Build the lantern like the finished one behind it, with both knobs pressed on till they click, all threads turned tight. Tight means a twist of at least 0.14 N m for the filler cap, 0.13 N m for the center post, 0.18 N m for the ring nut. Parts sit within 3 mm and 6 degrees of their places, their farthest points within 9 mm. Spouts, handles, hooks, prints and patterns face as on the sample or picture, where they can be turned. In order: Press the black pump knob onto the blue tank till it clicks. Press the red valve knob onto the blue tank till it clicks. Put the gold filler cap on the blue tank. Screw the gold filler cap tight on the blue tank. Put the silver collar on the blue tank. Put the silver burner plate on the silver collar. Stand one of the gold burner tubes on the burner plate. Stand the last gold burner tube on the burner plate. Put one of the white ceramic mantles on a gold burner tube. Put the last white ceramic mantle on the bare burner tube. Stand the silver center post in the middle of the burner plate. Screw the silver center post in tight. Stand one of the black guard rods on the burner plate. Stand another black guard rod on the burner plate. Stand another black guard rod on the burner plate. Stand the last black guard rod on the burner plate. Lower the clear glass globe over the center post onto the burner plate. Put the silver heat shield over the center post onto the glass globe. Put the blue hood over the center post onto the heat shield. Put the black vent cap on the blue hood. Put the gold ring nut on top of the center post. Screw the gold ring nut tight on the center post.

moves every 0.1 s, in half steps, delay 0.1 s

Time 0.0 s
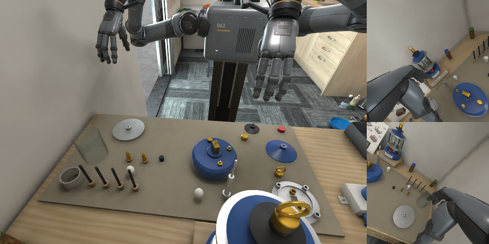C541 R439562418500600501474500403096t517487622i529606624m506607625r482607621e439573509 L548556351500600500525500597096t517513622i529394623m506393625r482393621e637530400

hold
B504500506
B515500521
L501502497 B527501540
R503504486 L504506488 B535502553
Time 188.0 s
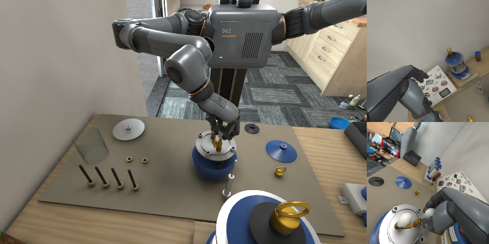C541 R526594344503600499594497465010t517533623i525561624m506558625r486543556e450547422 L581515330500600500508500600096t517513622i529394623m506393625r482393621e643515399

R500518500
R500516500
R500510500
R500504500500500498500
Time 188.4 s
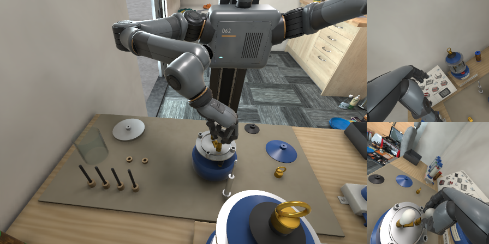C541 R526598344503600499594497465010t517533623i525561624m506558625r486543556e449548422 L581515330500600500508500600096t517513622i529394623m506393625r482393621e643515399

hold
R500498500
hold
hold
R500508500
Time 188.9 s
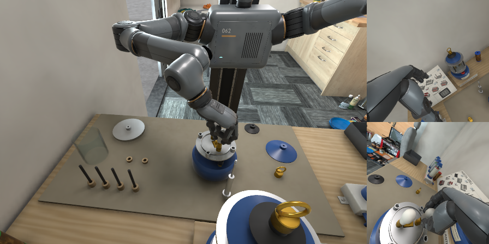C541 R526598344504600499594496465010t517533623i525561624m506558625r486543556e449549422 L581515330500600500508500600096t517513622i529394623m506393625r482393621e643515399

R498514500t501504499
R498512500t500502500i500499500m500499500
Rt500499500i500501500m500501500
Rt500499500i500502500m500502500
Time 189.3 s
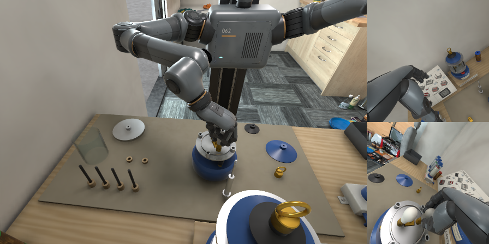C541 R526600344504600499594496465011t517532623i525561624m506558625r486543556e449550422 L581515330500600500508500600096t517513622i529394623m506393625r482393621e643515399

Rt500498500i500502500m500502500
Rt500498500i500503500m500503500
Rt500494500i501506500m500507500r500499502
Rt500491500i501509500m500512500r500499505
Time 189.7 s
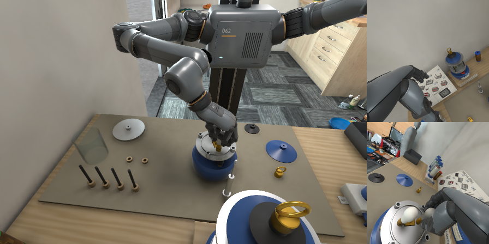C541 R526600344504600499594496465016t517530623i525564624m506561625r486543556e449550422 L581515330500600500508500600096t517513622i529394623m506393625r482393621e643515399

Rr500499505
Rr500499505
Rr500499505
Rr500499504
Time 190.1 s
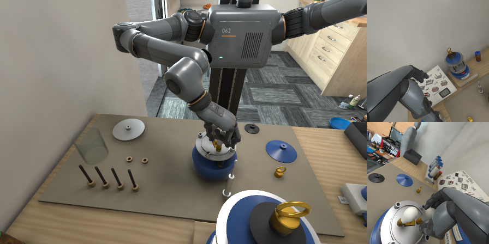C541 R526600344504600499594496465034t517522623i526572624m506572625r487541562e449550422 L581515330500600500508500600096t517513622i529394623m506393625r482393621e643515399

Rr500499503
hold
hold
R500476502
R500450502
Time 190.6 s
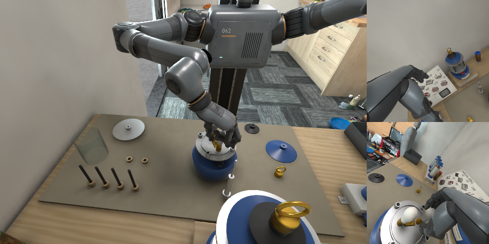C541 R526600344504600499594496465035t517521623i526572624m506573625r487540566e449550422 L581515330500600500508500600096t517513622i529394623m506393625r482393621e643515399

R500426500
R500408500e505464497
R500396500e507458496
R500390500e511460493
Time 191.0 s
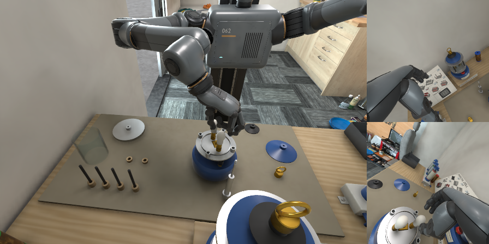C541 R526585344504600499594496465035t517521623i526572624m506573625r487540566e450544423 L581515330500600500508500600096t517513622i529394623m506393625r482393621e643514399

R501388496e517464486
R505404485500500502500e526468478
R510458455
R516520427503500503500
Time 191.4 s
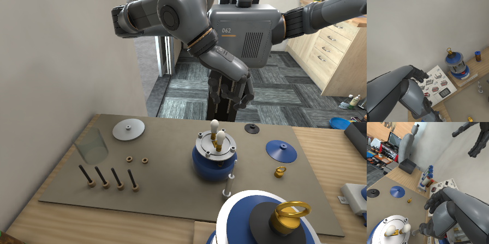C541 R526563342503600498594496465035t517521623i526572624m506573625r487540566e453536420 L581515330500600500508500600096t517513622i529394623m506393625r482393621e643514399

R516564416
R515580421501500504500
R512584436
R509576451e535526474
